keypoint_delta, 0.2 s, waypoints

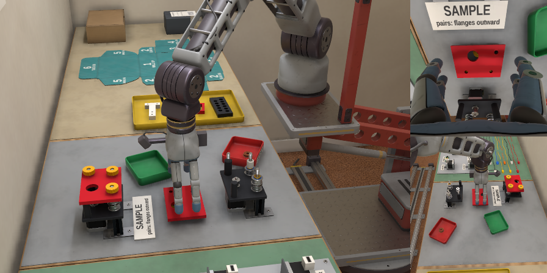R -48 641 900, 1 100 1, -16 -1 99, 126, tips 19 -74 147, 18 74 147, -18 74 147, -18 -74 147. Camera 1502, 0 50 87, 100 0 0

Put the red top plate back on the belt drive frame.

R500504500499500505501500495t500508502i500492503m500492503r500509503
